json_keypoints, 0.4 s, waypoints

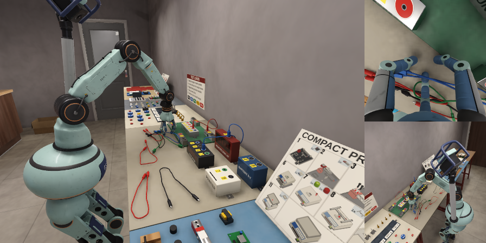R 450 255 19, -1 10 -99, 14 -99 -10, 39, tips 0 -27 146, 25 14 147, -24 14 147. Base. Camera 236 -915 499, 25 91 -33, 96 -27 -1
{"arm": {"points": [450.3, 242.2, 138.8, 445.5, 283.8, 22.5, 453.6, 225.2, 16.4], "thumb": [0.0, -26.9, 146.4], "index": [24.6, 14.2, 146.6], "middle": [-24.2, 13.9, 147.0]}, "base": [0.0, 0.0, 0.000]}

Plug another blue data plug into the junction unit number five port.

{"arm": {"points": [444.2, 248.2, 158.2, 439.5, 289.6, 41.8, 447.5, 231.4, 35.8], "thumb": [0.0, -27.1, 146.4], "index": [24.4, 14.3, 146.7], "middle": [-24.2, 14.0, 147.1]}, "base": [0.1, 0.2, 0.000]}
